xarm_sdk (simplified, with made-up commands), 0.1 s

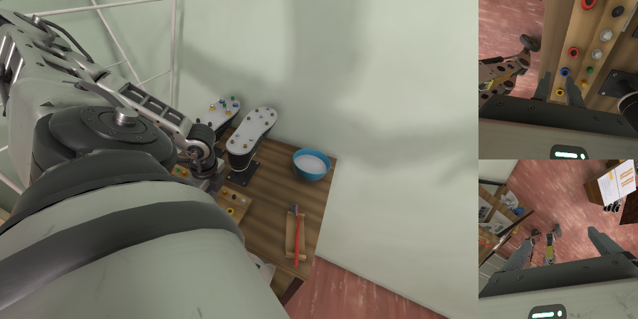R 379 -270 263, 0 0 -100, 0 -100 0, 110. L 183 387 61, 0 0 -100, 87 49 0, 30. Base. Head 58 44. Camera 83 69 530, 38 61 -69, 85 -53 0
right.set_servo_cartesian([378.6, -270.5, 262.7, -180.0, 0.0, 0.0])
right.set_gripper_position(850)
left.set_servo_cartesian([182.8, 387.1, 61.4, -179.7, 0.0, 119.0])
left.set_gripper_position(230)
base.move(0.0, 0.0, 0.0)
head.move(57.8, 44.0)

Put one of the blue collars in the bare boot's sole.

right.set_servo_cartesian([378.9, -270.2, 262.6, -180.0, 0.0, 0.0])
left.set_servo_cartesian([195.2, 395.7, 59.4, -180.1, -0.2, 118.6])
base.move(-0.2, 0.1, 0.0)
